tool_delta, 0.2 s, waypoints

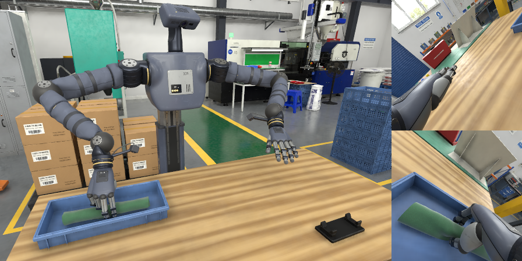R -270 470 577, 1 100 -1, 24 -1 -97, 23, tips 12 23 125, 24 60 126, 5 62 126, -10 42 58, -22 41 52. L 308 394 774, -3 97 -26, 9 26 96, 29, tips 55 -104 74, 27 -144 97, 4 -153 102, -18 -144 97, -40 -123 85. Base. Camera 1310, 0 33 95, 100 0 0

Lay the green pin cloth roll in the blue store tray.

R501500501500500500532t503486500i499521500m501520499r500499505l501498506 L500500500500500500499t500500501i500500500m500500500r500500501l500500500 B500500500
